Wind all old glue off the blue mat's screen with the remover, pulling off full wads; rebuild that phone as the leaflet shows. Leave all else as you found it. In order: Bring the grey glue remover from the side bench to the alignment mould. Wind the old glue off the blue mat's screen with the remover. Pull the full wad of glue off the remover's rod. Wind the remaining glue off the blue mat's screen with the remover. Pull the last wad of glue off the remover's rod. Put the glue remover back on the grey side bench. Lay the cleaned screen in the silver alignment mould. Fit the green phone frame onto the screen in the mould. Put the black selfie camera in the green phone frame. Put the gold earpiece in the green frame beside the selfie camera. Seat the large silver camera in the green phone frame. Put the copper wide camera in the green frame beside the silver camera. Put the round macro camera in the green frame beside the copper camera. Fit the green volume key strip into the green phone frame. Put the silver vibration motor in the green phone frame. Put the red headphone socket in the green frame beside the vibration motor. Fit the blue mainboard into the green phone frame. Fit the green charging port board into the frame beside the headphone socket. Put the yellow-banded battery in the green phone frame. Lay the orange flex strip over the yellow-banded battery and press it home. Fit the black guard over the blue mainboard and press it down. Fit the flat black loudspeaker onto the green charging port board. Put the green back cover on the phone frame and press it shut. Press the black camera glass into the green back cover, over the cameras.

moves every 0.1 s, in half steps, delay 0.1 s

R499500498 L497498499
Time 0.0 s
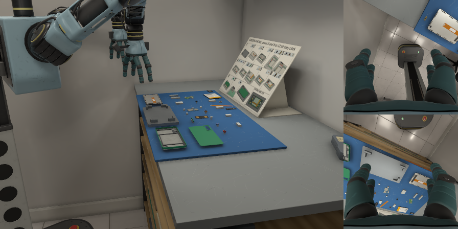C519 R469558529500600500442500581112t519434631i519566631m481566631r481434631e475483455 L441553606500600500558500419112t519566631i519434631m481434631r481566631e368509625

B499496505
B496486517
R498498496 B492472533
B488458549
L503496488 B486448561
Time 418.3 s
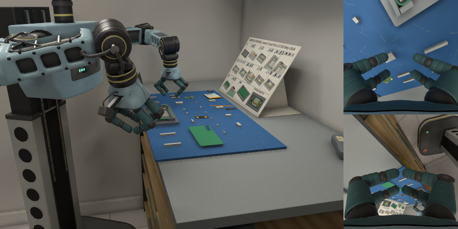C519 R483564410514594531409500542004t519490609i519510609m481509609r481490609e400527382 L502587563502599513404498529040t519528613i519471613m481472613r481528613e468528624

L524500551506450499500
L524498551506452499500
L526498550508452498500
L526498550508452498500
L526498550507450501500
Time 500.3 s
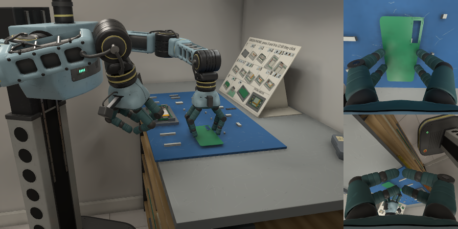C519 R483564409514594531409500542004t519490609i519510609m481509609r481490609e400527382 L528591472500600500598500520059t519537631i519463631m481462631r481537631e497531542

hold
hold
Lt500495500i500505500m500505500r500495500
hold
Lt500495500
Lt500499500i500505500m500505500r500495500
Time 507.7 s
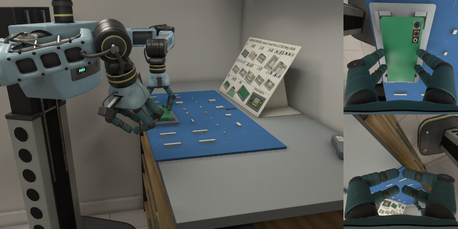C519 R483564409514594531409500542004t519490609i519510609m481509609r481490609e400527382 L489586521500600499598500520059t519538631i519462631m481462631r481538631e493528597

hold
hold
hold
Lt500495500i500505500m500505500r500495500
hold
Lt500495500i500505500m500505500r500495500
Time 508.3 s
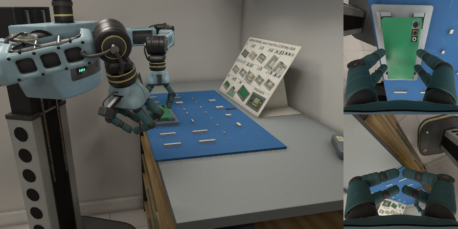C519 R483564409514594531409500542004t519490609i519510609m481509609r481490609e400527382 L489584521500600499598500520058t519537631i519463631m481463631r481537631e493527598

Lt500495500i500505500m500505500r500495500
Lt500498500i500503500m500503500r500497500
Lt500495499i500509498m500509498r500491498
Lt500498500i500504499m500504499r500497499
Lt500494499i500509498m500509498r500491498
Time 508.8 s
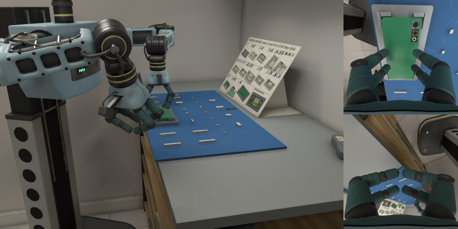C519 R483564409514594531409500542004t519490609i519510609m481509609r481490609e400527382 L489584521500600499598500520043t519530631i519471631m481471631r481529631e493527598

Lt500500501i500498501m500498501r500502501
hold
hold
Lt500501500
hold
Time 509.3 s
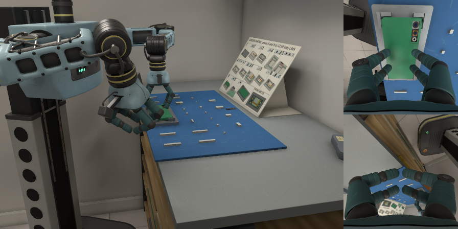C519 R483564409514594531409500542004t519490609i519510609m481509609r481490609e400527382 L489584521500600499598500520041t519529631i519472631m481472631r481528631e493527598

L501506502
L501512502
L501516502501500502500
L499516503
L498514501
L498512501
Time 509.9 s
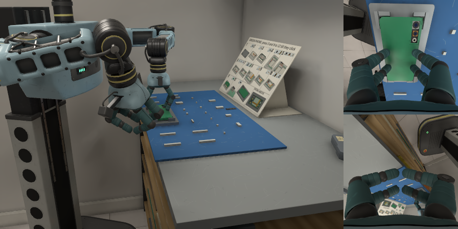C519 R483564409514594531409500542004t519490609i519510609m481509609r481490609e400527382 L490587521500600500598500520041t519529631i519472631m481472631r481529631e493528597

L498510501
L498510501
L498514501i500499500m500499500
L499516503
hold
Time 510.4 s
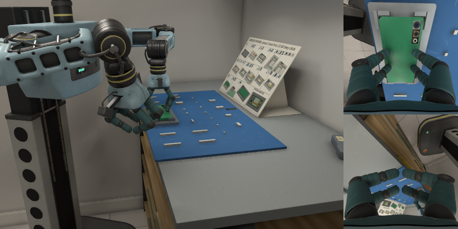C519 R483564409515594531409500542004t519490609i519510609m481509609r481490609e400527382 L490588521500600500598500520041t519529631i519472631m481472631r481529631e493529597

L499518503
hold
Lm500498500
Li500498501
Lm500498501
L498512501
L498506501t500500501
L499502503
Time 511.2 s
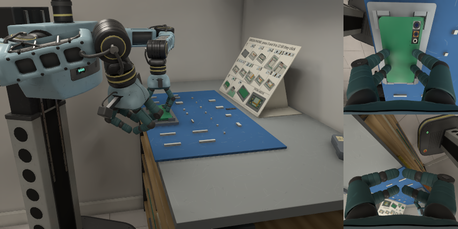C519 R483564409515594531409500542004t519490609i519510609m481509609r481490609e400527382 L490588521500600500598500520041t519529631i519472631m481472631r481529631e493529597

L499496503
L496482502i500498501m500498501r500501501
L496466502
L496456502i500501500m500501500
L498456501r500499499
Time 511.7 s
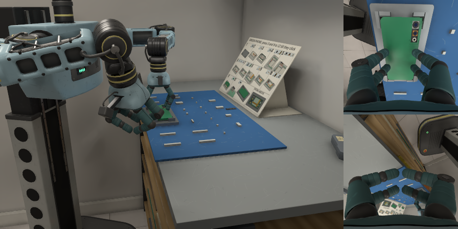C519 R483564409514594531409500542004t519490609i519510609m481509609r481490609e400527382 L490585521500600500598500520043t519529632i519469632m481469632r481530632e493528597

L498468501t500500499i500501499r500499499
hold
hold
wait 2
Lt500502501i500498501m500498500r500502501
Lt500511503i500489503m500489502r500511503
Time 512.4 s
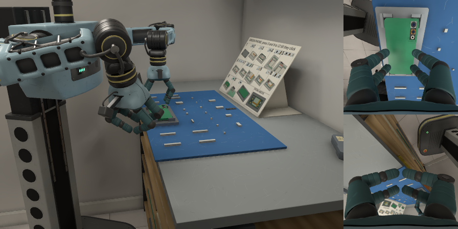C519 R483564409514594531409500542004t519490609i519510609m481509609r481490609e400527382 L490580521500600500598500520042t519529631i519471631m481471632r481529631e493526597

Lt500524503i500479503m500479502r500522503
Lt500531500i500469500m500469500r500532500
Li500476498r500524498
Lt500514497i500482497m500483497r500517497
Lm500491498r500509498
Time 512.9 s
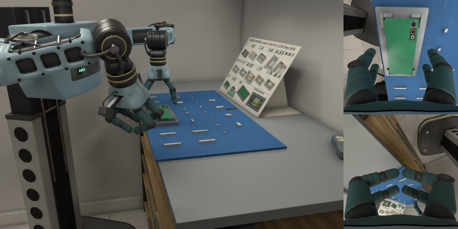C519 R483564409514594531409500542004t519490609i519510609m481509609r481490609e400527382 L490580521500600500598500520106t519562633i519440633m481440633r481559633e493526597

hold
hold
L510502506500508500500t500488500i500512500m500511500r500488500
L525502510498516501500m500512500r500488500
L543504517495528503500t500490499i500510499m500510499r500490499e486498527
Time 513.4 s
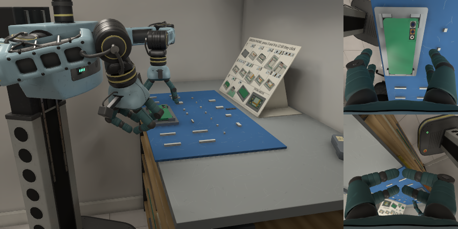C519 R483564409514594531409500542004t519490609i519510609m481509609r481490609e400527382 L490580521499600500598501518103t519559632i519440632m481440632r481560632e493526597

L558506524493536503500t500490499i500509499m500510499r500491499
L568508527493542503500t500489498i500510500m500511500r500489500
L573508528493544503500t500488492i500511496m500512495r500488495
L575508529492546502500t500485485i500511490m500512489r500488489
L575508529490548502500t500485484i500515484m500517482r500483482
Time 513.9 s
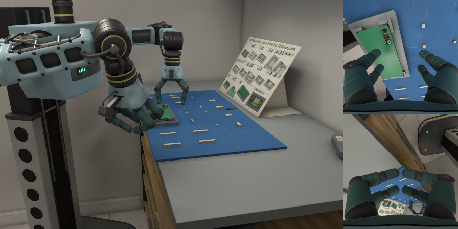C519 R483564409514594531409500542004t519490609i519510609m481509609r481490609e400527382 L503581525496600496600504491069t519541626i519456630m481457629r481543629e490526602

L576508530490548502500t500488487i500515484m500514484r500486484
L576508530490548502500t500491492i500512488m500510489r500490489
L577508528492548502500t500492496i500509492m500508493r500492493
L577508528492548502500t500490498i500508495m500508496r500492496
L576508526493548503500t500494499i500508497m500509498r500491498
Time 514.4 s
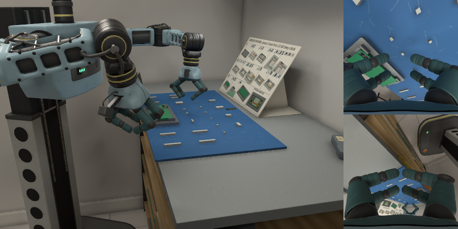C519 R483564410515594531409500542004t519490609i519510609m481509609r481490609e400527382 L519583531490599492591505458031t519522610i519475611m481475611r481525611e489528604

L575508529493548503500t500495500i500509499m500506499r500494499
L575508529492548502500t500497500i500505500m500505500r500495500
L575508529492548502500t500499500m500502500
L576508526492548502500t500497498i500504497m500505497r500495497
L576508526492548502500t500499500i500501500m500501500r500499500
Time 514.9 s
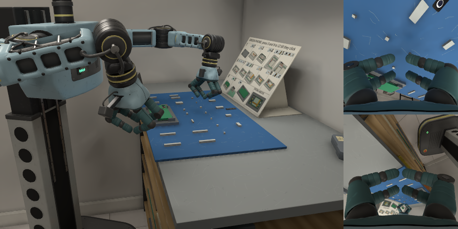C519 R483564410514594531409500542004t519490609i519510609m481509609r481490609e400527382 L535585536484598490571505430016t519515609i519483609m481483609r481517609e492530600

L576508526492548502500t500497499i500505498m500504498r500496498
L575508527492546502500t500501501i500499501m500499501r500501501
L574508525493546503500i500500501m500500501r500500501
L567510524493542503500
L552516517494534501500
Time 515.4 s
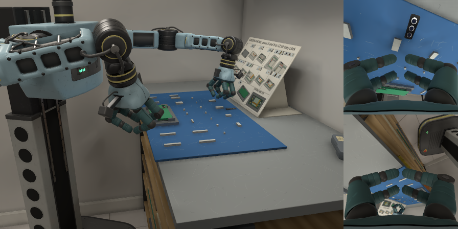C519 R483564410514594531409500542004t519490609i519510609m481509609r481490609e400527382 L550587541477597491544502410013t519515609i519485609m481485609r481515609e497531589

L537520513497524499500
L519516508499514498500
hold
hold
L498500501
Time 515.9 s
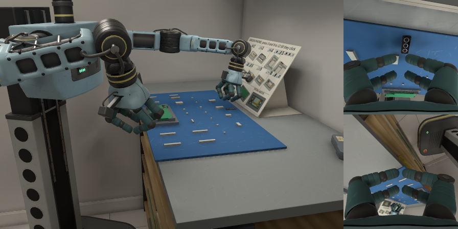C519 R483564409514594531409500542004t519490609i519510609m481509609r481490609e400527382 L557590543475597492531500405013t519515609i519485609m481485609r481515609e500532578

hold
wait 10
L497512495500506500500
L499524489500510500500
L498534487500510500500
L500532491500508500500
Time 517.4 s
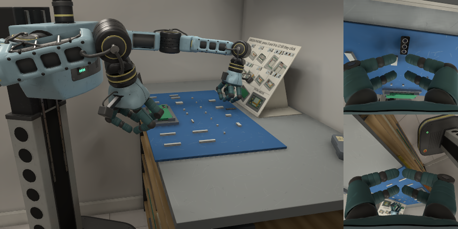C519 R483564410514594531409500542004t519490609i519510609m481509609r481490609e400527382 L557591542475597492529500404013t519515609i519485609m481485609r481515609e500532577

L498528496
L498522501
L496514502
hold
L498502501
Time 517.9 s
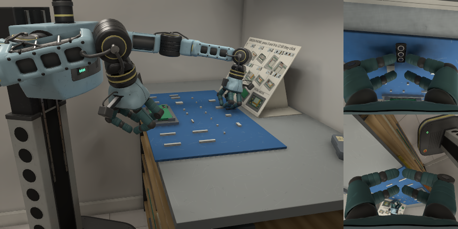C519 R483564409514594531409500542004t519490609i519510609m481509609r481490609e400527382 L557597541475597493526500403013t519515609i519485609m481485609r481515609e500535573

hold
hold
hold
Lt500495500i500505500m500505500r500495500
hold
Lt500495500i500505500m500505500r500495500
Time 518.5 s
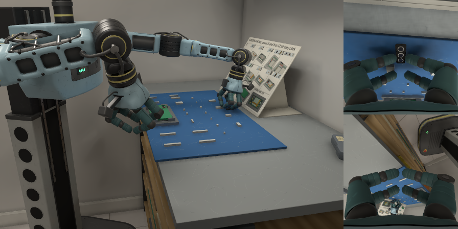C519 R483564409514594531409500542004t519490609i519510609m481509609r481490609e400527382 L557597541475597493526500403012t519514609i519486609m481486609r481514609e500535573

Lt500497500m500505500r500495500
Lt500500499i500500499m500505500r500495500
Lt500500499m500505500r500495500
Lt500498499i500503498m500501499r500499499
Lt500496498i500505497m500502497r500498497
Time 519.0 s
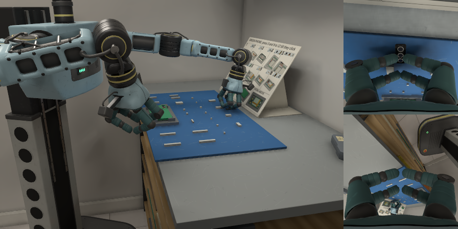C519 R483564409514594531409500542004t519490609i519510609m481509609r481490609e400527382 L557597541475597493526500403007t519511609i519488609m481493609r481507610e500535573

Lt500495497i500508496m500505495r500495495
hold
Lt500495497m500504497r500496497
hold
hold
L496494502
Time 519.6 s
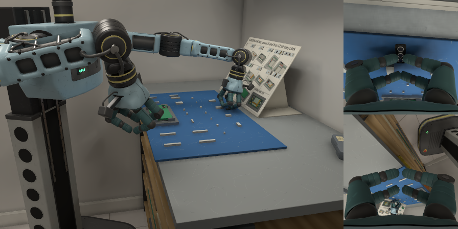C519 R483564409514594531409500542004t519490609i519510609m481509609r481490609e400527382 L557597541475597493526500403007t519511609i519488609m481494608r481506608e500535573

L496484502
L496470502
L496456502
L496450502
L496452502
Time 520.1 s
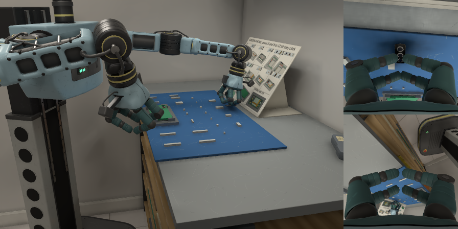C519 R483564409514594531409500542004t519490609i519510609m481509609r481490609e400527382 L557593541475597493526500403007t519511609i519488610m481494608r481506608e500533574

L496466502
hold
hold
hold
hold
L479498499500492500500
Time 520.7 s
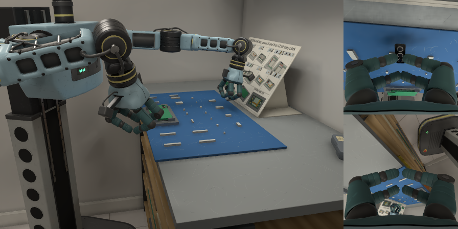C519 R483564409514594531409500542004t519490609i519510609m481509609r481490609e400527382 L557587541475597493526500403007t519511609i519488610m481494608r481506608e500531575

L458498495500484500500i500509493
L430498491500472500500
L407498486498464501500e468498601
L390496483498456501500e462498602
L383496482498452501500
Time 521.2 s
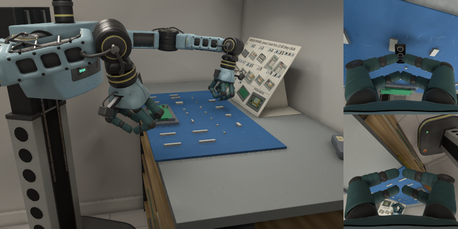C519 R483564410514594531409500542004t519490609i519510609m481509609r481490609e400527382 L547587539477597490540500408007t519511609i519488610m481494608r481506608e497531587

L383496482499450503500
L386498483497450504500
L392498482497450504500
L397498484497452504500
L406496484499452503500
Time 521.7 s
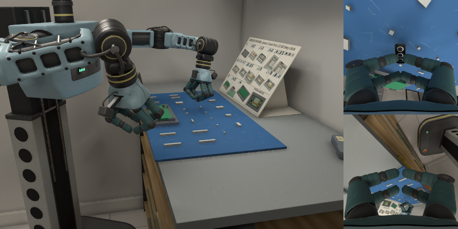C519 R483564409514594531409500542004t519490609i519510609m481509609r481490609e400527382 L524587535483597482569499428007t519511609i519488610m481494608r481506608e488531605

L412498486499452503500
L421498487499450503500
L428498488497450504500
L436498491497450504500
L441498492499452503500
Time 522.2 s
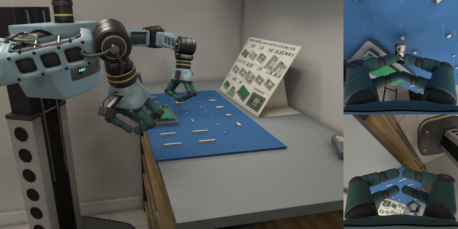C519 R483564409514594531409500542004t519490609i519510609m481509609r481490609e400527382 L508586532489597476590499456007t519511609i519488610m481494608r481506608e481531614

L448498493499452503500
L455498493501452502500
L463500496500450500500
L467502496500452500500
L471506496498454501500
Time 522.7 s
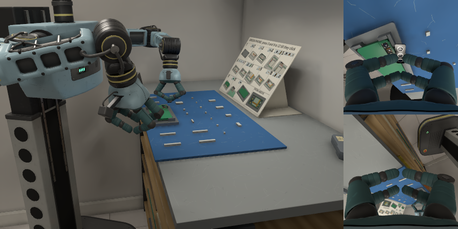C519 R483564409514594531409500542004t519490609i519510609m481509609r481490609e400527382 L499586531498597474599499489007t519511609i519488610m481494608r481506608e477530618

L476510496499458503500
L481520498499466503500
L486526498500476500500e502500499
L491522500500486500500
hold
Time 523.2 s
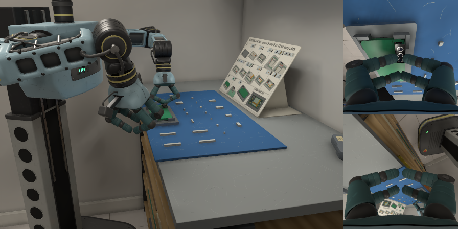C519 R483564410514594531409500542004t519490609i519510609m481509609r481490609e400527382 L495590530504596474599500515007t519511609i519488610m481494608r481506608e476531619

hold
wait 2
L498502501500498500500
L497504499t500496498
hold
L498502501500498500500
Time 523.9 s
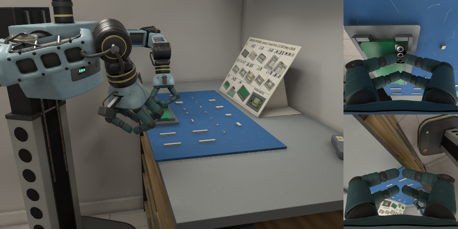C519 R483564409514594531409500542004t519490609i519510609m481509609r481490609e400527382 L495591530504597474599500517006t519511609i519488610m481494608r481506608e476531619

hold
hold
hold
Lt500498499i500505497m500502499r500498499
Lt500500501i500501500m500500501r500499500
Lt500502500i500498500m500498500r500502500
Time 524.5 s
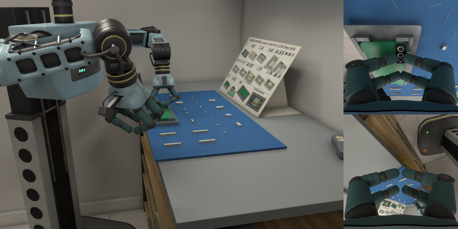C519 R483564409514594531409500542004t519490609i519510609m481509609r481490609e400527382 L495591530504597474598500518007t519511610i519488610m481494608r481506608e476531618

Lt500504500i500496500m500496500r500504500
Lm500497499
Lt500501499i500499500m500495500r500505500
hold
Lm500497501
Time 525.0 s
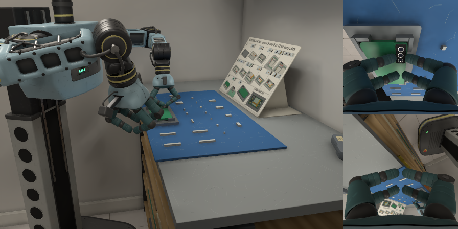C519 R483564410514594531409500542004t519490609i519510609m481509609r481490609e400527382 L495591530504597474598500518013t519515610i519485610m481490608r481510608e476531619

Lr500502501
hold
L498496501
L498492501
L498486501
L498480501
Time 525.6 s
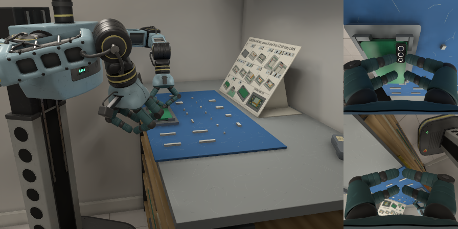C519 R483564409514594531409500542004t519490609i519510609m481509609r481490609e400527382 L495591530505597474598500518012t519514609i519486610m481487609r481513609e476531619

L498482501
L498488501
hold
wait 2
Lt500495500i500506499m500505500r500495500
hold
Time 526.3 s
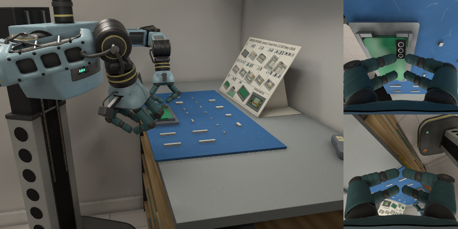C519 R483564409514594531409500542004t519490609i519510609m481509609r481490609e400527382 L495588530504597474598500518012t519514609i519486610m481487609r481513609e476530619

Lt500495500i500505500m500505500r500495500
Lt500495500i500505500m500505500r500495500
Lt500495500i500505500m500505500r500495500
Lt500499499i500502499m500502499r500498499
Lt500498498i500503498m500503498r500497498
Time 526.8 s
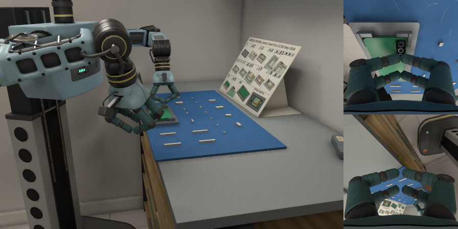C519 R483564409514594531409500542004t519490609i519510609m481509609r481490609e400527382 L495588530504597474598500518000t519506610i519493610m481494610r481507610e476530619

Lm500503498r500496498
L498502501502498499500i500503498r500496498
L499506498507498501500
L498512496509496500500t500498499
L498518496509498500500r500497498
L497520499r500498498
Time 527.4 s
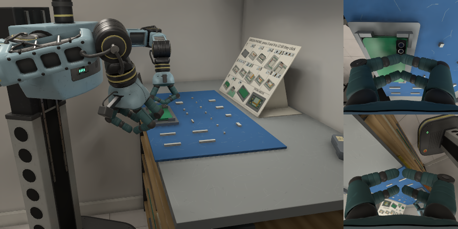C519 R483564410514594531409500542004t519490609i519510609m481509609r481490609e400527382 L495589529505597478598500519000t519506609i519494609m481494609r481506610e478531617

L498518501503500501500
L498514501t500499499
L498512501i500502499m500502498
L498514501t500497498i500505497m500505496r500495496
L499516503t500495498i500507496m500508494r500492494
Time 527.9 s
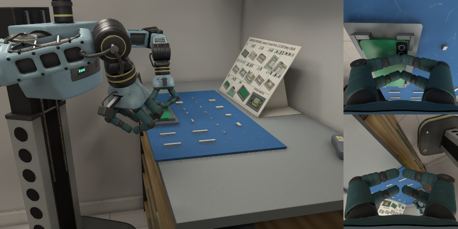C519 R483564409515594531409500542004t519490609i519510609m481509609r481490609e400527382 L495592529504598480598500519000t519506608i519494608m481494609r481506609e479532616

L499516503t500495498i500507496r500491494
L499516503r500492494
L499516503
hold
hold
hold
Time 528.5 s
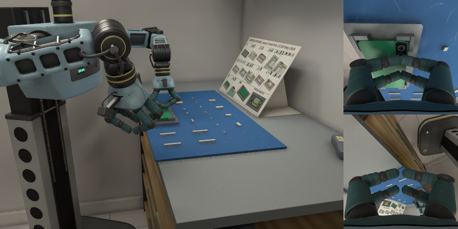C519 R483564409515594531409500542004t519490609i519510609m481509609r481490609e400527382 L495593529504598481598499519000t519505606i519495606m481495608r481505609e480532615

L497510504
L497504504
L497500504
L497494504
L496484502
L498470501
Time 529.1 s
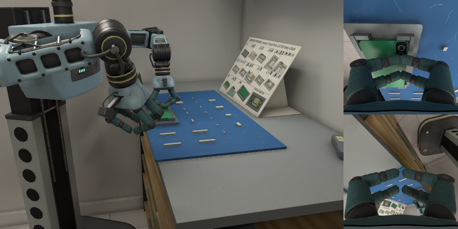C519 R483564409514594531409500542004t519490609i519510609m481509609r481490609e400527382 L495592529504598480598500519000t519505607i519494607m481495608r481505609e479532615

L498458501
L498452501i500508495
L498460501
hold
hold
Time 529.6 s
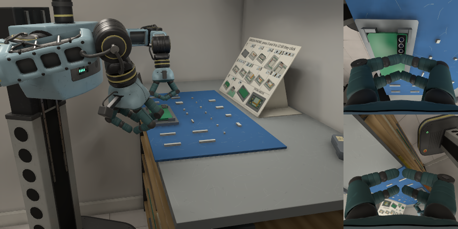C519 R483564409514594531409500542004t519490609i519510609m481509609r481490609e400527382 L495584529504598479598500519000t519505608i519494608m481495608r481505609e479530616

hold
hold
L502488514t500499499i500504497m500504497r500496497
L505474529t500512507i500490506m500490506r500510506
L511454550t500528511i500473511m500472511r500528511
L513440565t500530509i500467511m500468510r500532510
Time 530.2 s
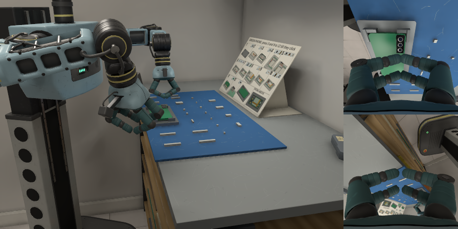C519 R483564409514594531409500542004t519490609i519510609m481509609r481490609e400527382 L495582531504598479598500519000t519508610i519493609m481493610r481507610e477529617

L517430578t500522505m500475506r500525506
L520424584i500487502r500513502
L521422587t500503501m500495501
L521420587
L520424584
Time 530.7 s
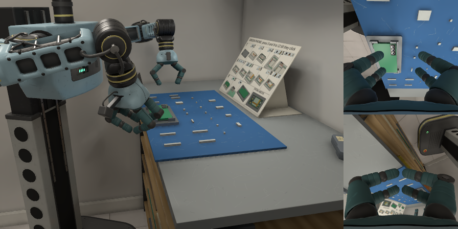C519 R483564410514594531409500542004t519490609i519510609m481509609r481490609e400527382 L499569546505598479598500519061t519539620i519462620m481462620r481538620e465525626

L519430577t500499500r500499500
L515444564m500501500
L510458549
L505474529
hold
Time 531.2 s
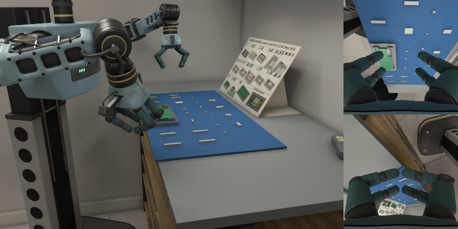C519 R483564410514594531409500542004t519490609i519510609m481509609r481490609e400527382 L503555560504598479598500519061t519538621i519461620m481461620r481538620e456524630

hold
hold
hold
hold
hold
